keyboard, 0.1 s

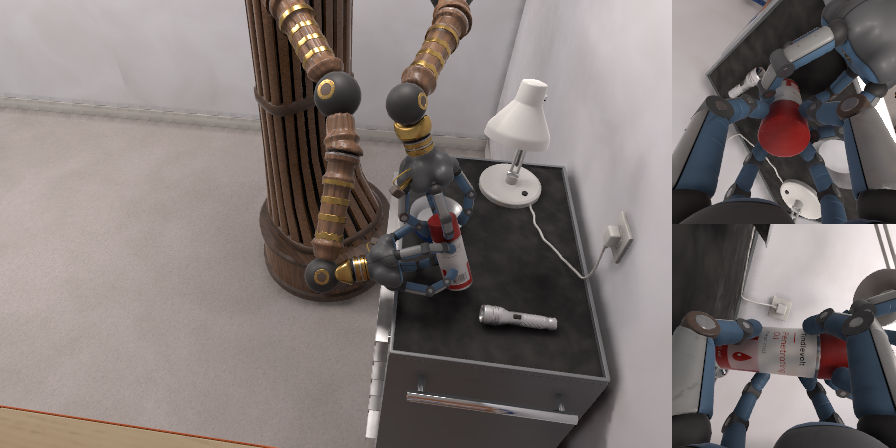R 243 934 766, 98 -13 12, -7 -91 -41, 80, tips 0 -51 177, 50 -5 177, -6 49 178, -48 5 177. L 232 865 793, 34 88 -34, -94 29 -18, 60, tips 0 40 179, 39 0 178, 0 -39 179, -40 0 179. Camera 2005, 0 74 68, 100 0 0

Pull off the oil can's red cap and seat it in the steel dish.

R> x15 L> r2 w1 x16 thumb 0 -1 0
